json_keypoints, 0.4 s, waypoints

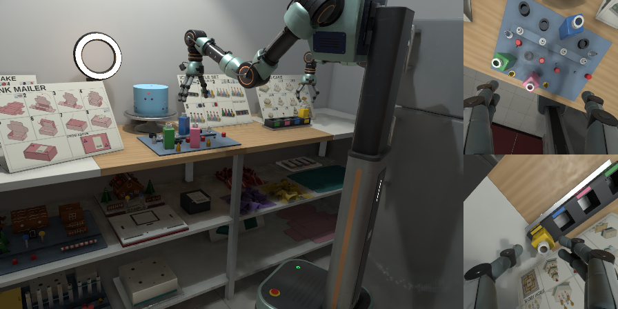R 412 -560 155, 0 0 -100, 83 55 0, 56, tips 0 -37 145, 12 36 146, -12 35 146. L 589 194 220, 0 0 -100, 0 -100 0, 126, tips 0 75 145, 12 -74 147, -12 -74 147. Base. Camera -403 1285 466, 55 -77 -32, -80 -60 6
{"right": {"points": [411.8, -559.9, 274.6, 380.5, -580.7, 154.5, 443.6, -539.0, 154.6], "thumb": [0.0, -37.2, 145.4], "index": [11.5, 35.6, 146.5], "middle": [-11.5, 35.5, 146.5]}, "left": {"points": [589.2, 194.2, 339.7, 589.1, 121.2, 219.7, 589.0, 267.3, 219.8], "thumb": [0.0, 75.1, 145.4], "index": [11.5, -74.1, 146.5], "middle": [-11.5, -74.1, 146.5]}, "base": [0.0, 0.0, 0.000]}

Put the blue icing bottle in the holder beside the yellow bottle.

{"right": {"points": [411.8, -560.7, 274.9, 380.2, -581.5, 154.8, 443.8, -539.7, 155.0], "thumb": [0.0, -37.5, 145.4], "index": [11.5, 36.0, 146.5], "middle": [-11.5, 35.8, 146.5]}, "left": {"points": [589.0, 194.2, 339.8, 588.9, 121.1, 219.8, 588.8, 267.2, 219.8]}, "base": [0.1, 1.1, 0.005]}
